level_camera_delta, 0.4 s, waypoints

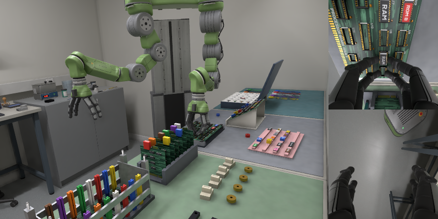R -400 285 1059, 0 100 0, 92 0 -38, 126, tips 18 -74 147, 18 74 147, -18 74 147, -18 -74 147. L 130 383 1008, -8 99 -12, 83 0 -56, 17, tips 18 16 146, 18 -16 146, -18 -12 146, -18 11 146. Base. Camera 425, -2 26 97, 100 6 0

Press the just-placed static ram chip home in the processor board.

R500500500500500500500m500500500 L500497501500500500508t500503500i500495500m500498500r500502500 B500500500
